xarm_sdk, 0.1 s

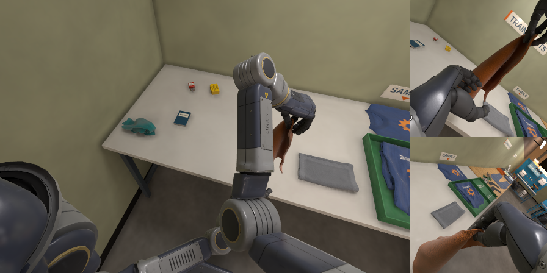R 547 -93 438, 6 -16 -98, 37 -91 18, 0, tips 10 39 125, 22 50 126, 5 54 126, -12 47 122, -28 49 109. L 432 -69 264, 60 -78 -20, -80 -59 -8, 43, tips 15 -18 124, 21 -76 126, 4 -75 125, -13 -76 122, -28 -78 109. Base. Head 18 52. Camera 104 24 873, 58 19 -79, 31 -95 0
right.set_servo_cartesian([547.4, -93.3, 437.9, 169.8, 0.1, 21.9])
right.set_gripper_position(0)
right.move_thumb(10.1, 38.9, 125.4)
right.move_index(21.7, 50.4, 125.7)
right.move_middle(4.9, 53.6, 126.2)
right.move_ring(-12.3, 46.9, 121.7)
right.move_little(-27.6, 48.7, 109.4)
left.set_servo_cartesian([431.8, -69.2, 264.0, -157.7, -77.4, -75.2])
left.set_gripper_position(377)
left.move_thumb(15.2, -17.9, 124.3)
left.move_index(20.6, -75.7, 125.7)
left.move_middle(4.1, -75.3, 125.3)
left.move_ring(-12.8, -76.3, 121.8)
left.move_little(-27.5, -78.2, 109.3)
base.move(0.0, 0.0, 0.0)
head.move(18.1, 52.1)

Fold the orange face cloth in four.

right.set_servo_cartesian([547.8, -93.3, 437.9, 169.9, 0.1, 21.9])
right.set_gripper_position(3)
right.move_thumb(19.0, 73.0, 109.9)
right.move_index(19.3, 33.2, 118.1)
right.move_middle(4.7, 43.6, 121.3)
right.move_ring(-12.3, 46.4, 121.7)
right.move_little(-27.5, 48.7, 109.4)
left.set_servo_cartesian([432.1, -69.1, 264.1, -157.7, -77.4, -75.3])
left.move_thumb(15.1, -18.2, 124.3)
left.move_index(20.7, -75.5, 125.7)
left.move_ring(-12.8, -76.2, 121.8)
left.move_little(-27.4, -78.6, 109.3)
